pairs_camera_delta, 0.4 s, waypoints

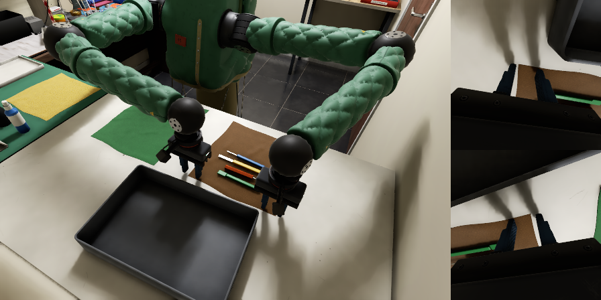R -100 63 744, -4 69 72, -88 -37 30, 36. L 126 155 667, -4 69 72, -88 -37 31, 36. Base. Camera 1404, 4 -69 -72

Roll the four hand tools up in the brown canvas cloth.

R: position x=+1 y=+7 z=+7 rotation rx=-0.3 ry=+0.1 rz=+0.6 grip=-12 | L: position x=-2 y=+6 z=+9 rotation rx=-0.6 ry=+0.0 rz=+0.0 grip=-12 | base forward=+0 left=+0 turn_left=+0.0
